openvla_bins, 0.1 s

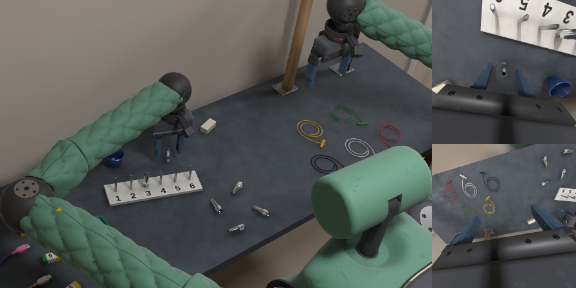R 279 -172 1823, -11 73 67, -79 34 -51, 110. L -129 16 1950, -11 73 67, -94 14 -32, 49. Camera 1379, 11 -73 -67

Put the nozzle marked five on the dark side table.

128 128 128 128 128 128 255 129 121 121 128 128 128 114
